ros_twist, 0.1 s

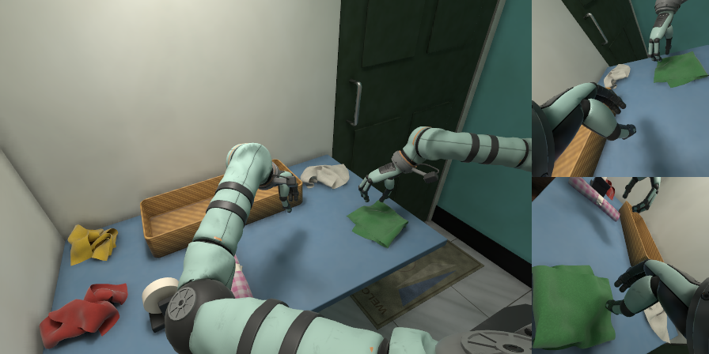R 554 -107 851, 3 5 -100, 56 82 5, 26, tips 13 20 104, 17 59 105, 3 59 105. L 581 146 922, -17 -17 -97, -72 70 0, 32, tips 12 -17 104, 18 -61 105, 3 -62 105. Base. Camera 98 397 1370, 77 -30 -56, -42 -91 -8

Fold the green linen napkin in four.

right_twist: {linear: {x: 0.035, y: 0.079, z: -0.077}, angular: {x: -0.14, y: 0.06, z: -0.44}}
right_gripper: {position: 0.026}
right_thumb: {thumb_x: 0.000, thumb_y: 0.000, thumb_z: 0.000}
right_index: {index_x: 0.000, index_y: 0.000, index_z: 0.000}
right_middle: {middle_x: 0.000, middle_y: 0.000, middle_z: 0.000}
left_twist: {linear: {x: -0.004, y: 0.018, z: 0.029}, angular: {x: -0.18, y: 0.19, z: 0.20}}
left_gripper: {position: 0.032}
left_thumb: {thumb_x: 0.000, thumb_y: 0.000, thumb_z: 0.000}
left_index: {index_x: 0.000, index_y: 0.000, index_z: 0.000}
left_middle: {middle_x: 0.000, middle_y: 0.000, middle_z: 0.000}
cmd_vel: {linear: {x: 0.000, y: 0.000}, angular: {z: 0.00}}
